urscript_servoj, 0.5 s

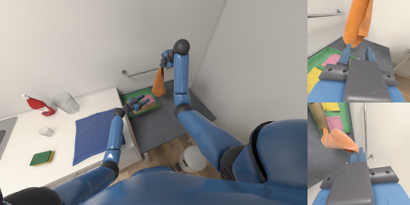R joints 2 48 99 15 -108 -102, 711 -180 1235, 60 23 -76, 72 26 65, 5. L joints -9 10 92 72 -52 -69, 613 -39 1033, 53 -84 -10, -85 -53 0, 46. Torso joints 712. Base. Head -10 52. Camera 104 -13 1631, 60 -11 -79, -17 -98 0
servoj([0.0316, 0.8319, 1.7354, 0.2652, -1.8920, -1.7764]) # right
rq_move(241) # right
servoj([-0.1615, 0.1801, 1.6052, 1.2568, -0.8998, -1.2024]) # left
rq_move(131) # left
set_torso([0.712])
set_base([0.000, 0.000, 0.0000])
set_head([-0.1758, 0.9092])

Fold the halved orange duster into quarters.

rq_move(242) # right
set_base([0.000, 0.000, -0.0001])
